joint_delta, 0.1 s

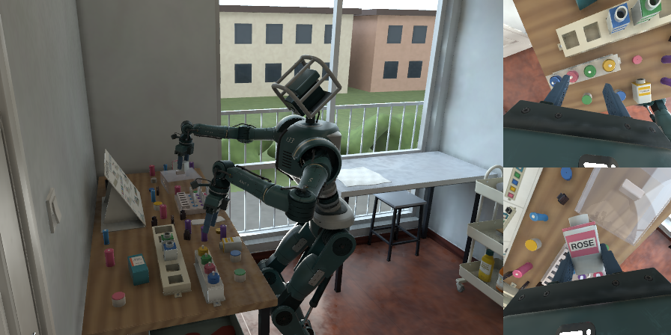R joints 72 50 -58 63 -115 91 36, 584 -454 170, 16 -9 -98, -49 -87 0, 45. L joints 71 69 -64 117 75 -91 25, 445 324 203, 26 5 -97, -31 -94 -13, 62. Torso joints 373. Base. Camera 432 1626 853, -10 -94 -32, -100 10 1

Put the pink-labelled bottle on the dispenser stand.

R498502502510506501495485 L502491502498504494521500 B500500500
